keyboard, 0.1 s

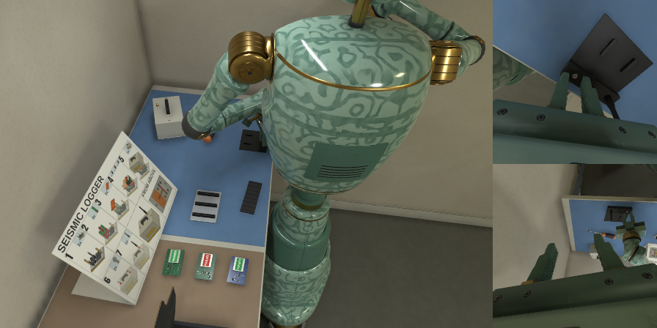R 383 649 1163, -47 85 22, 2 26 -96, 58. L 116 993 996, 1 100 0, -29 0 96, 20. Base. Camera 1040, 4 75 66, 100 -5 0

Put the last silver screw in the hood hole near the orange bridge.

L> a1 f2
